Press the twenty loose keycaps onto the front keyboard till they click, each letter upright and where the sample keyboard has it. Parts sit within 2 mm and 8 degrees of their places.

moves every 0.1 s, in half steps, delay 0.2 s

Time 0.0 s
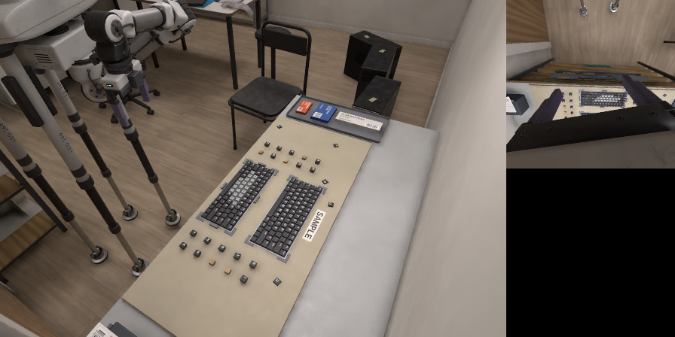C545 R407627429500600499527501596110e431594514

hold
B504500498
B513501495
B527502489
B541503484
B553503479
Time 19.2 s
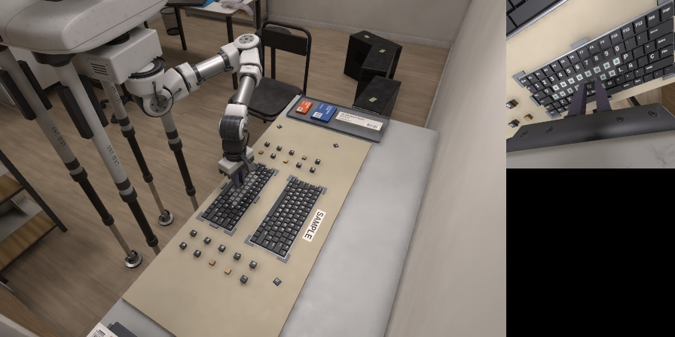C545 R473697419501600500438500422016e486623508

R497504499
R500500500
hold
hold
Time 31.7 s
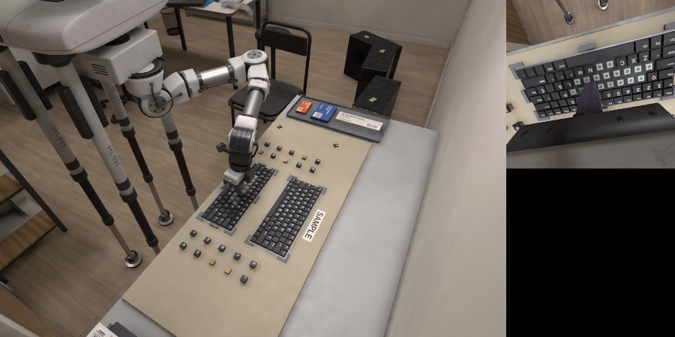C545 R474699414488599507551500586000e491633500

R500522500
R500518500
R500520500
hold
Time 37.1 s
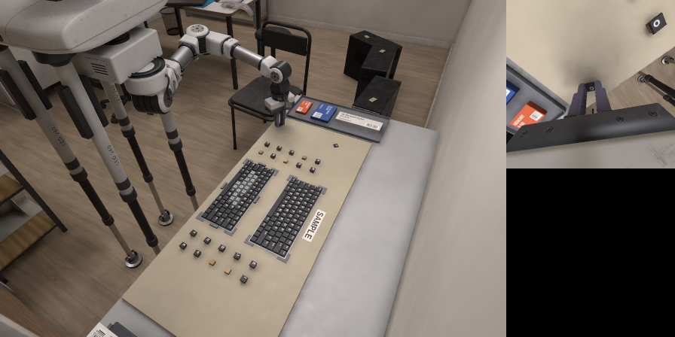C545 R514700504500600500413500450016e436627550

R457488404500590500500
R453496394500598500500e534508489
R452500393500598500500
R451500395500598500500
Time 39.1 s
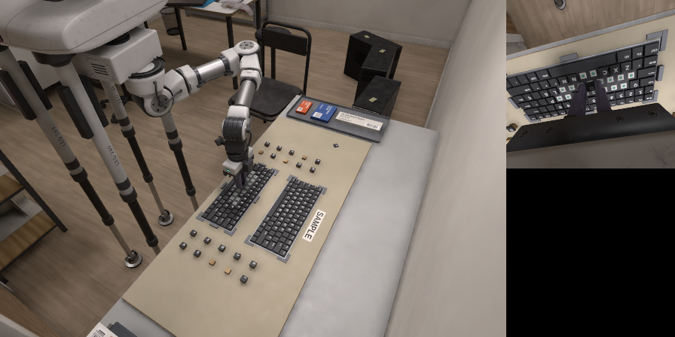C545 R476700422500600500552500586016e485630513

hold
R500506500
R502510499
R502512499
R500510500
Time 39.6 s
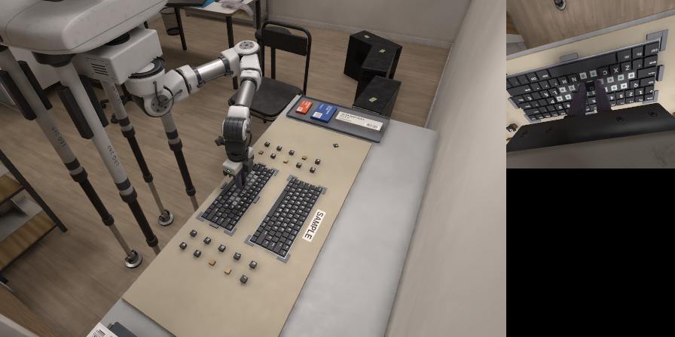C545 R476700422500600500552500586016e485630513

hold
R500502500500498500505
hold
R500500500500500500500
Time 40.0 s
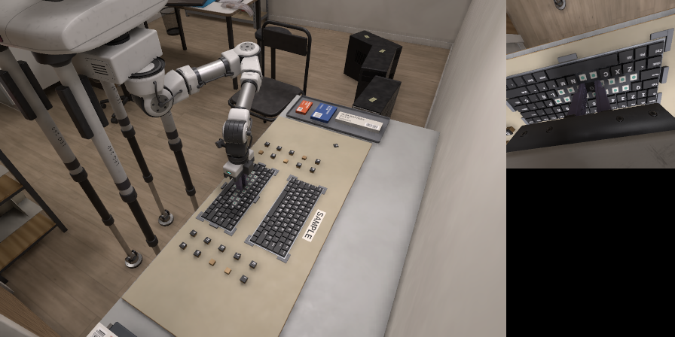C545 R476702422500600500552500586016e485631512

hold
R500500500
hold
hold
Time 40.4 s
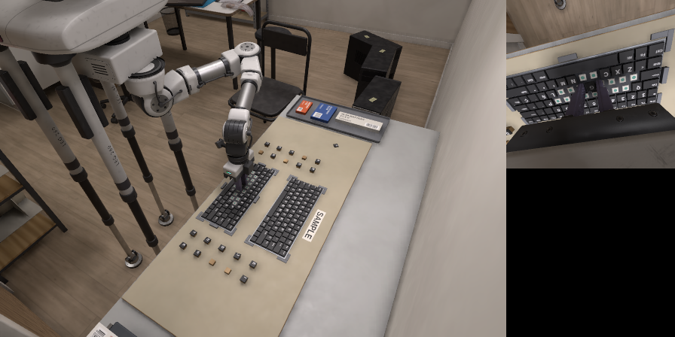C545 R476702422500600500551500586021e485631512

R493490504508500512500
R487480509514500524478
R488480508512500521500
hold
hold
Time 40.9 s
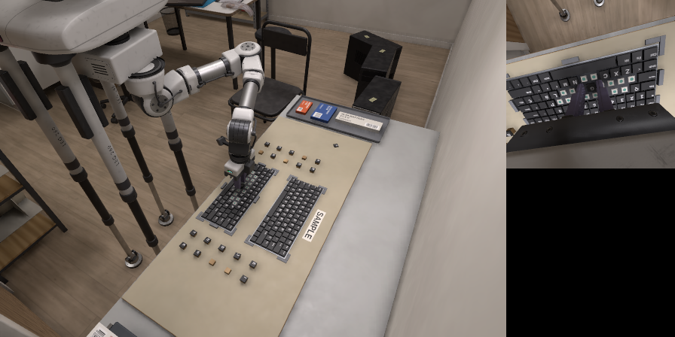C545 R475699423490599506551500586021e486630511

hold
hold
hold
hold
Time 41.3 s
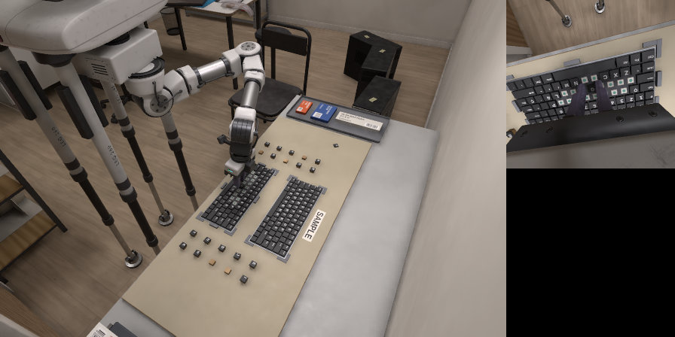C545 R474699423488599507551500586012e486630510

R500502500501500502500
R500508500504500507500
R500514500508500512500
R500520500
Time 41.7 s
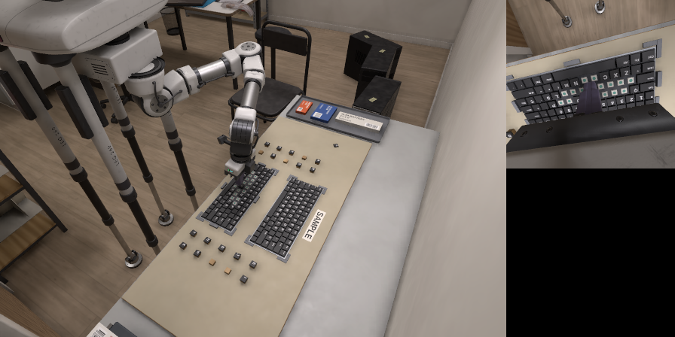C545 R474699423487599507551500586000e486630510

R499522498
R500518500
R500518500499500503500
hold
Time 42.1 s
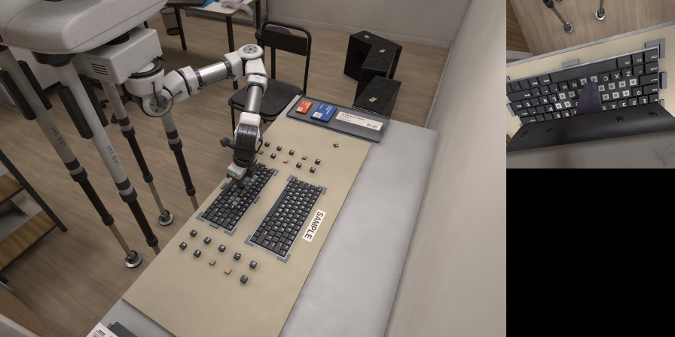C545 R474702423483598511551499586000e488631508

hold
R499500498
R504484502500498500532
R525468512499494496500
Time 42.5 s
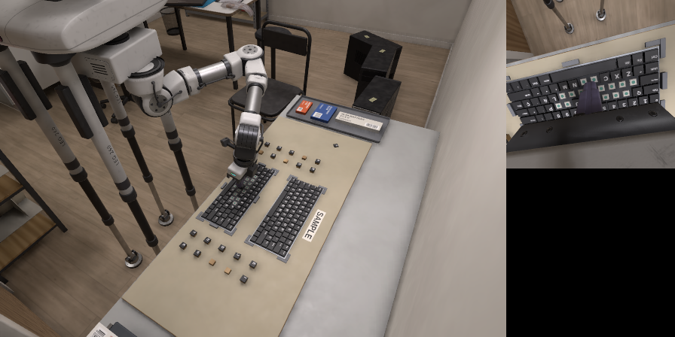C545 R474702423482598510551500586000e488632508

R549460527499490491500
R576470541498484489500
R594482550497480488500
R604492555496478486500
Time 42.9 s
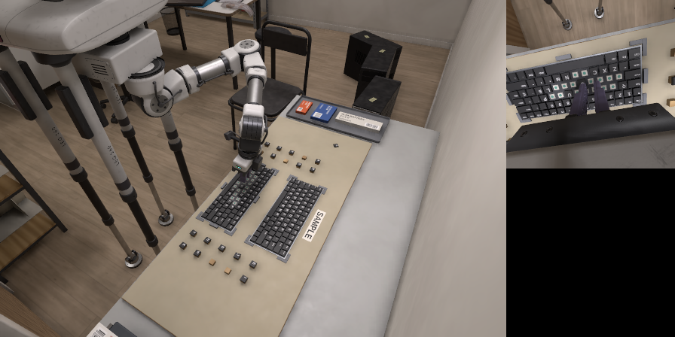C545 R481696427485599509547499588020e485628511

R604496555496478486500
R603500553496478486500
R603500553494478487500
R604500555495480489500
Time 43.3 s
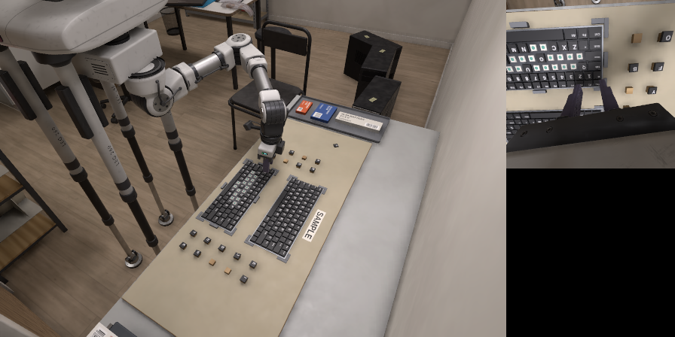C545 R502694437493600504533499594032e478627521

R603500556496478491500
R603500553498478494500
R603500553499478496500
R603500553499478498500
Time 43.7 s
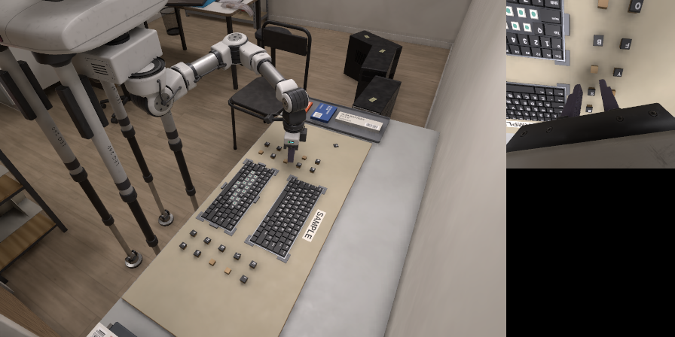C545 R523694448499600500518500598032e475628525

R603500553500478500500
R603502553500478500500
R602504552502480499500
R594506550502482499500
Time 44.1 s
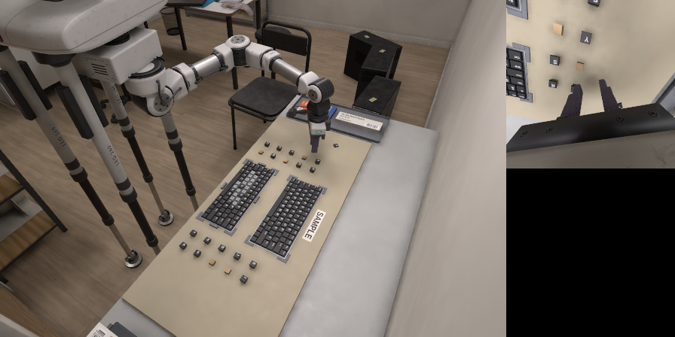C545 R544694459499600500502500600032e477629523

R581508542501484497500
R558510529501488497500
R536508517502492499500
R517504508
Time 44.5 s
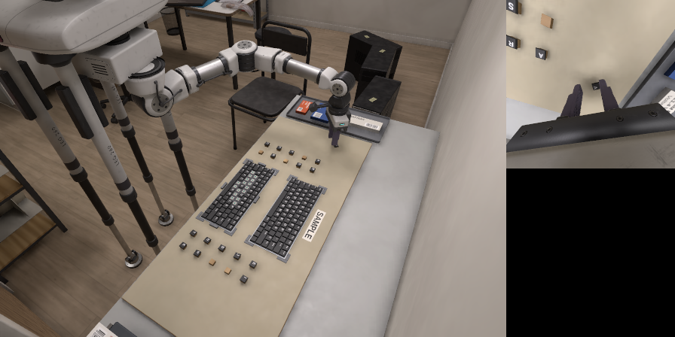C545 R560695468500600500491500600032e483631516

R506502501
hold
hold
R500518500
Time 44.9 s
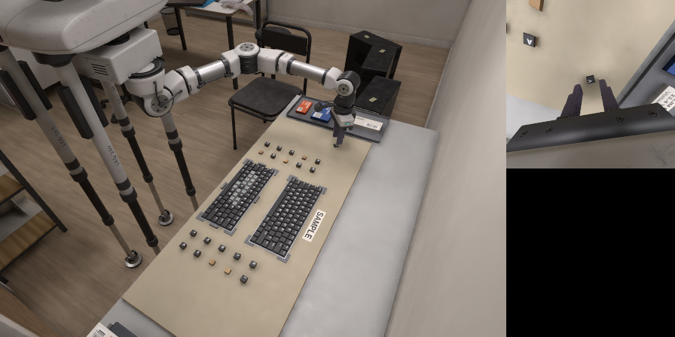C545 R565696470500600500488500599032e485632513

R500532500
R498538501
R500528500
R498518501
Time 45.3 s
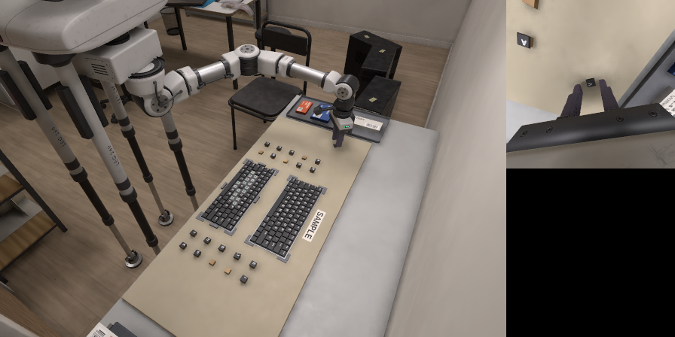C545 R565700470500600500488500599032e485633513

R500510500
hold
hold
hold
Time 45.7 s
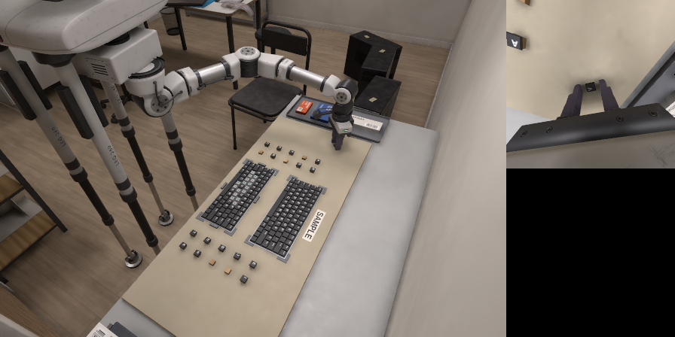C545 R565704470500600500488500599032e485635513

hold
hold
R500500500499500498482
hold
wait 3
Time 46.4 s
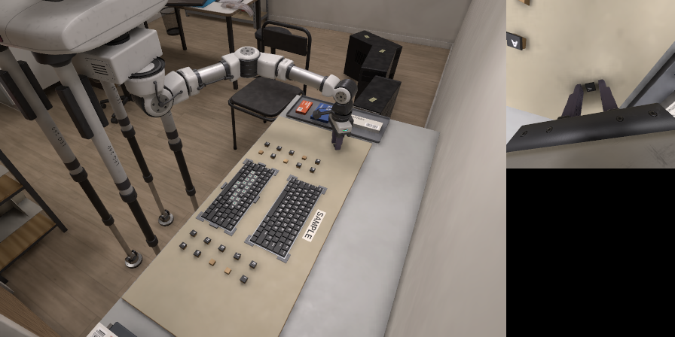C545 R565704470501600500488500599022e484635513

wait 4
R500478500
R496460498500498500500
R479456490500494500500
R454468478501488502500
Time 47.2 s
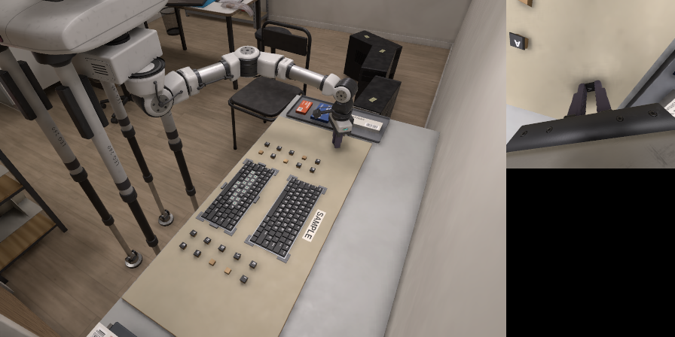C545 R565701470501600500488500599016e484635513

R427480463499480503500e473486535
R406488453498472501500e469490540
R393496449500470500500e464494543
R391498448500468500500e469488536
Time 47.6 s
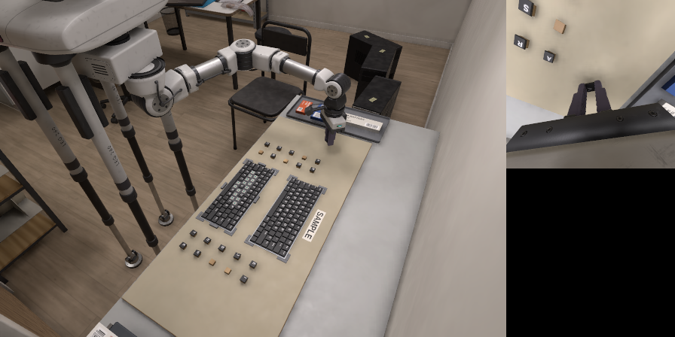C545 R554695465500600500477500597016e481630518

R389500447499468503500e476492526
R389502447499468503500e480492521
R389502447499470503500
R392502447498470501500
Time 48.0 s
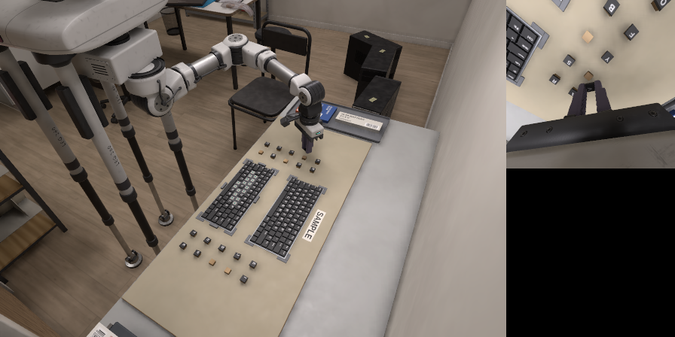C545 R535694456501600500459500591016e475628525

R392500447498470501500
R392500447498470501500
R392500447501468502500
R391502445501468502500
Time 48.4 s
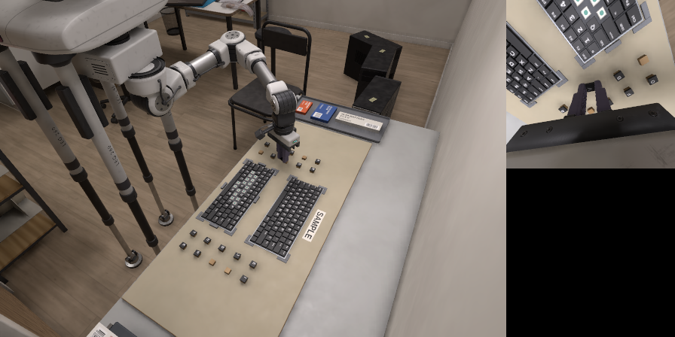C545 R510695444501600500439501579016e472626528

R391504445499470503500
R393506449498470501500
R404514454498472501500
R417520459500476500500
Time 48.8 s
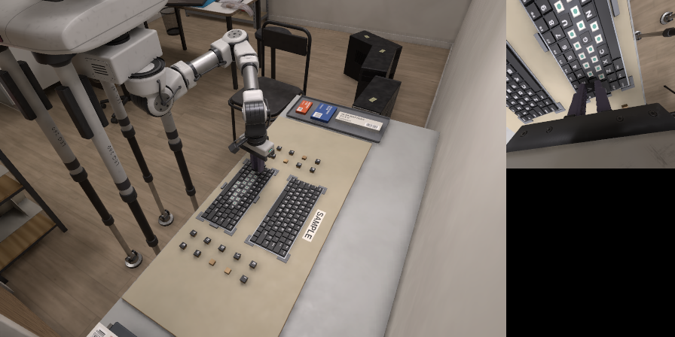C545 R488695434500600500423500564016e475624524

R446522474499484503500
R474518486
R492510496
R497504499500500500500
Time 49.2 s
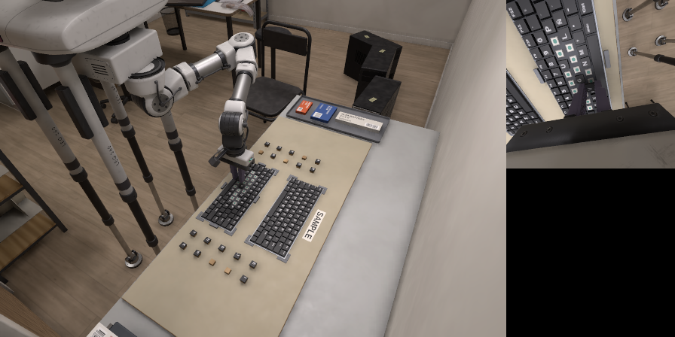C545 R474699427500600500415500552016e481624517

R500500500
hold
hold
R502504499
R502508499500498500500
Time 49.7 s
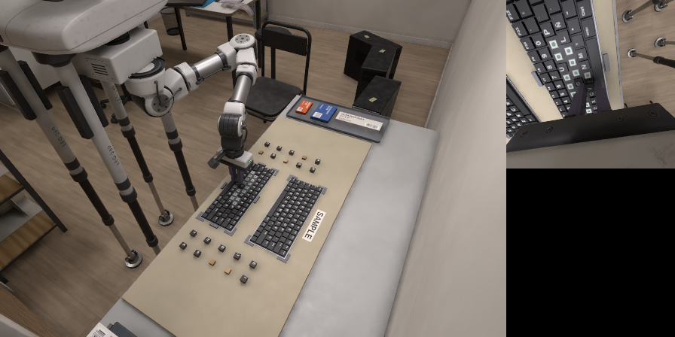C545 R473700427500600500415500552016e482625516

R502510499
R502508499
R500506500
R500502500500500500505
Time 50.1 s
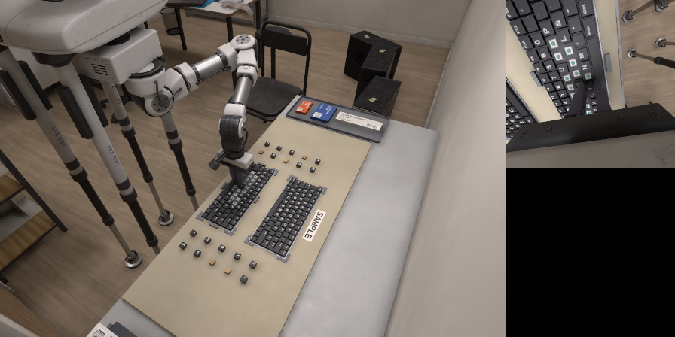C545 R473701426500600500414500551016e482626516

hold
R500500500
hold
hold
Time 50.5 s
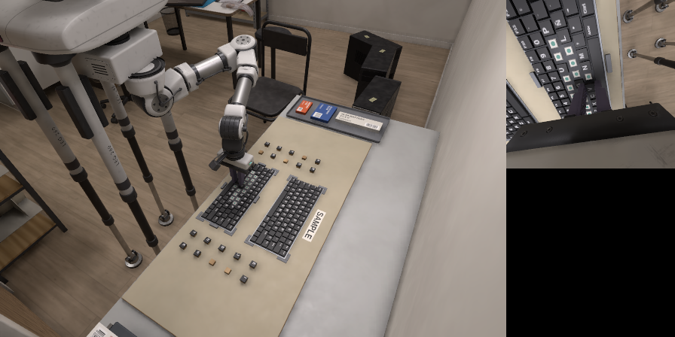C545 R473702426500600500414500551016e482626516

hold
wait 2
R493490507509500513500
R486482512514500524478
R490484507512500521500
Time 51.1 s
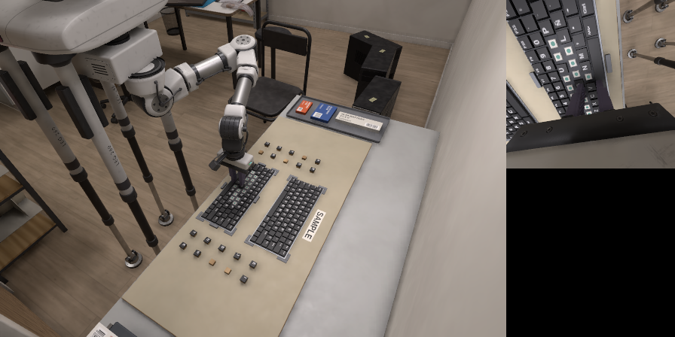C545 R473702426499600500414499551021e482626516

hold
hold
hold
hold
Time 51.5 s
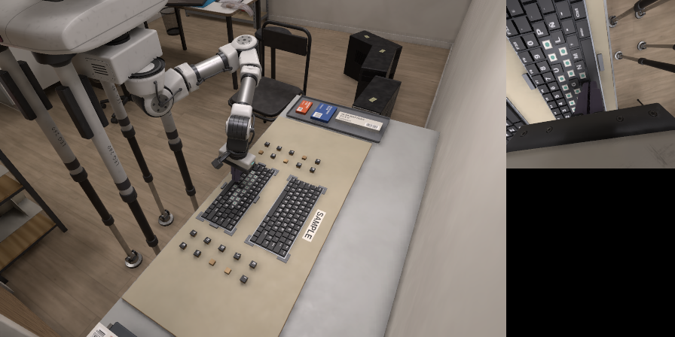C545 R471699428488599507415486551000e483625514

hold
R500506500504500507500
R498514501506500513500
R500520500
R500522500502500503500
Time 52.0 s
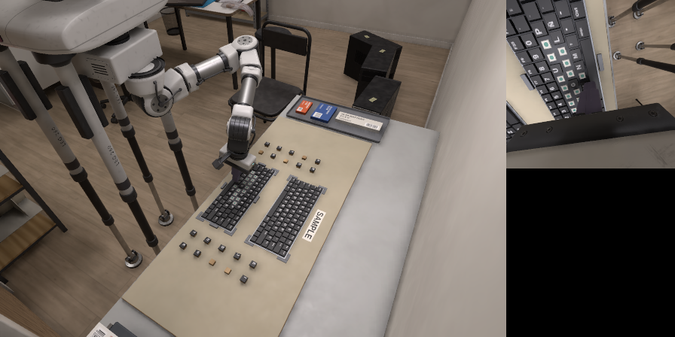C545 R471700428485598509415483550000e484626513

R500518500
R500518500
R500518500
hold
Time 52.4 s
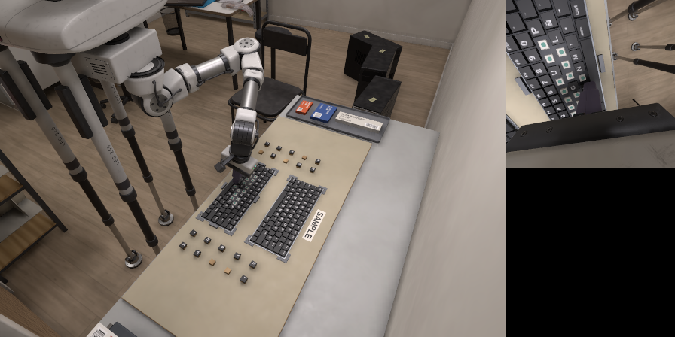C545 R471702428483598510416480550000e485627511

hold
R500520500
R500524500
hold
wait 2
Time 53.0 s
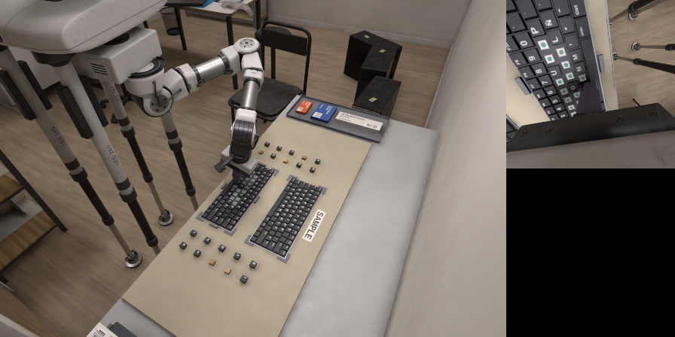C545 R471702428483598511416480550000e485627511

R500502500
R503482501498502501532e494496506
R519466504494514499500e489490512
R542460508491528494500e485488520
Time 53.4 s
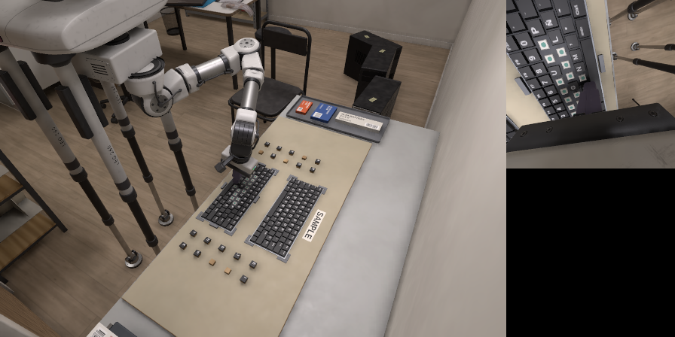C545 R471701428482598511416479550000e485627511

R570470511487546492500
R593482512484560491500
R604492515485568488500
R605498516486570486500
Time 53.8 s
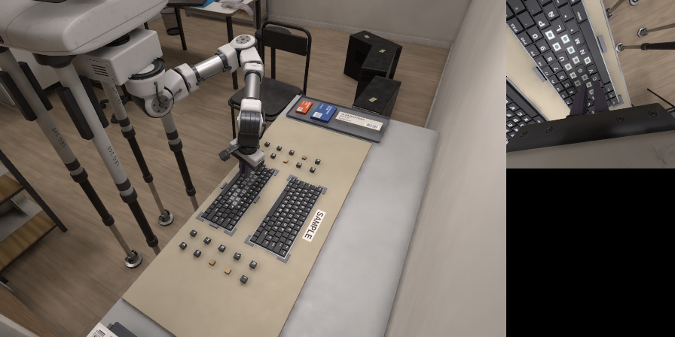C545 R482695429488599508430486570019e483626515

R603500517488570486500
R605500516491570489500
R604500515496570493500
R602500516498572497500
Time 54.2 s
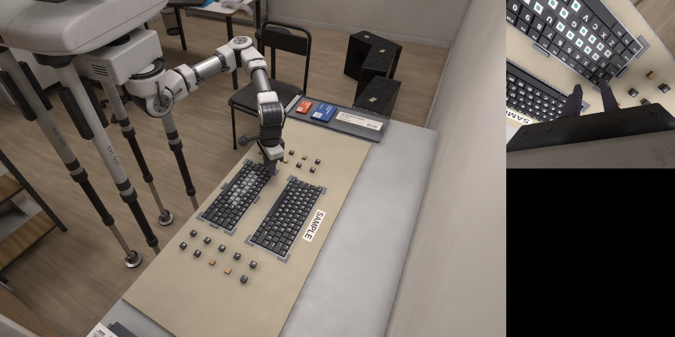C545 R500694432497600502464497593032e480628519

R602500516499572498500
R602502516499568498500
R591502514501560497500
R573502511501550497500
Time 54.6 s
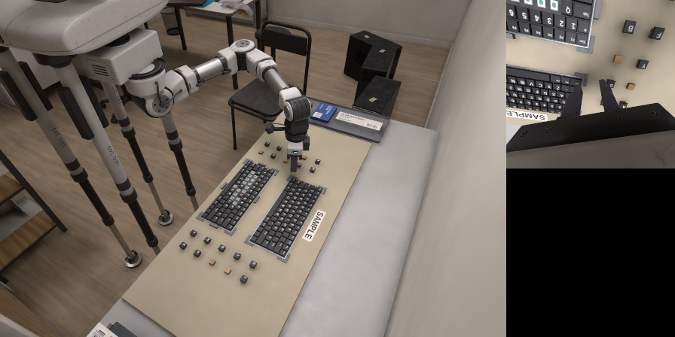C545 R524694435499600500519500598032e481631518

R549502505502536499500
R529502504500522500500
R513502501
hold
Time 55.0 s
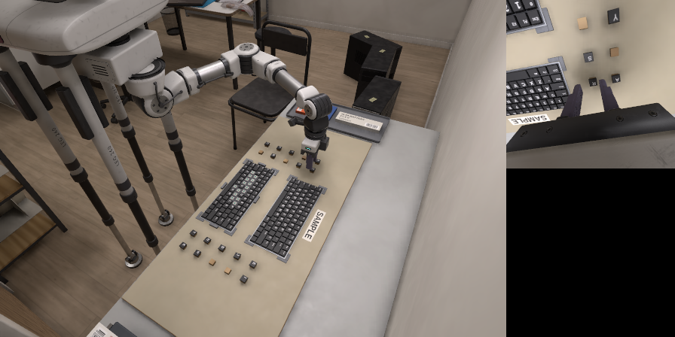C545 R537694437500600500548500588032e485632513

hold
hold
hold
R500516500500504500500
R500530500
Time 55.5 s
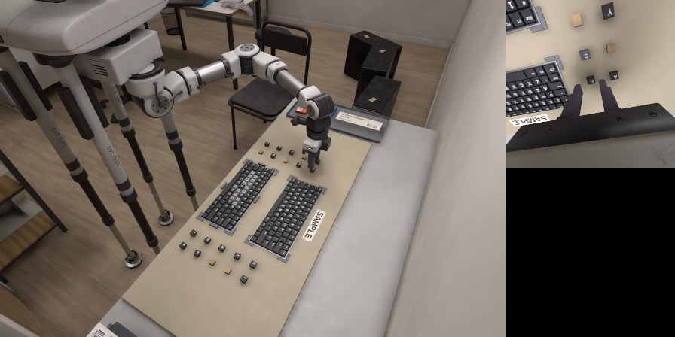C545 R538695437500600500550500587032e485632512

R500536500500504500500
R502528499
R500516500
R500508500
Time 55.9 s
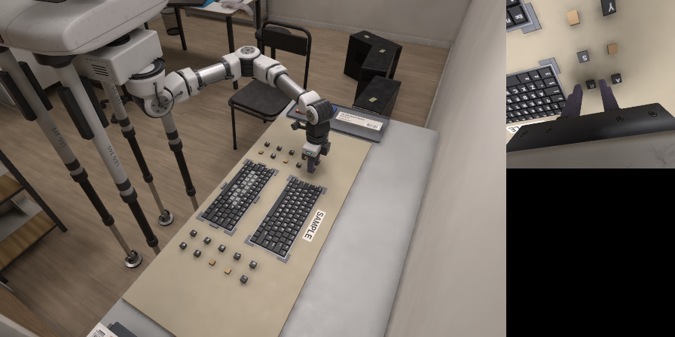C545 R538700437500600500552500585032e485634512

hold
hold
R500500500500500500483
hold
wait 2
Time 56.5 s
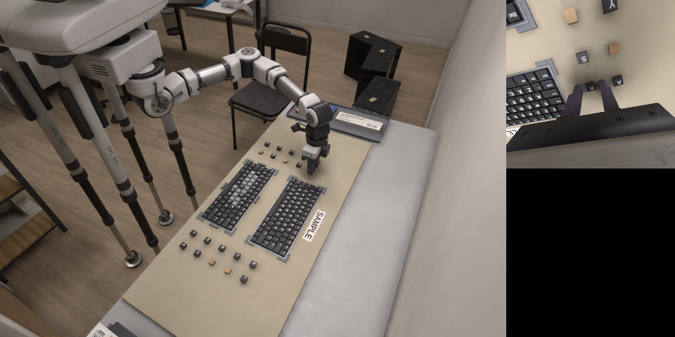C545 R538702437500600500552500585032e485635512

hold
hold
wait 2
R500486500
R494474499
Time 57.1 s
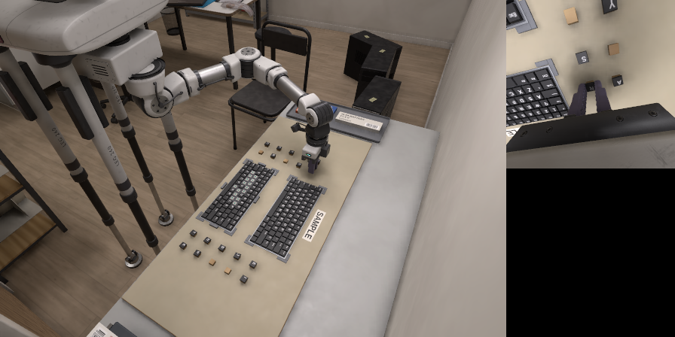C545 R538702437500600500552500585016e485635512

R471468493
R442474486
R412480480
R393488473
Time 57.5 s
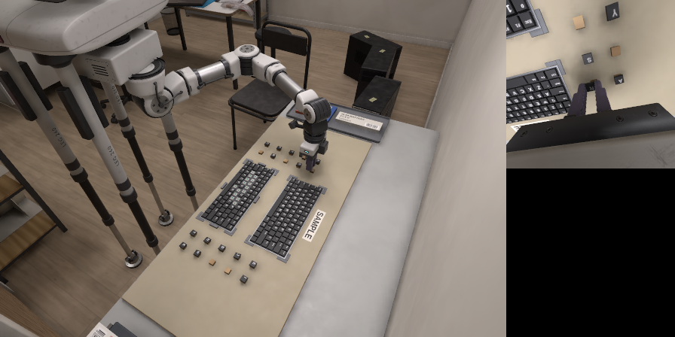C545 R534697436500600500552500585016e485633513

R383496473
R382500471
R382504471e496502505
R383506470e502506499
